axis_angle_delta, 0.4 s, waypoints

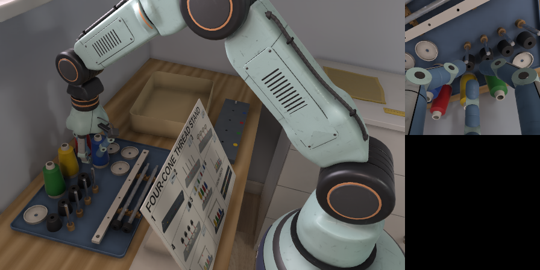R 558 -91 175, 1 1 -100, 79 62 2, 20, tips 0 -18 147, 16 9 147, -16 9 146. Base. Camera 185 462 751, 13 -78 -61, -96 -24 10

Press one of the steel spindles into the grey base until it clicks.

position: 1.4 10.4 -3.1; rotation: -0.04 0.04 1.00 9.9; gripper: 1.9; thumb: 0.0 0.1 0.0; index: -0.1 0.0 0.0; middle: 0.1 0.0 0.1
base: 0.0 0.0 0.0
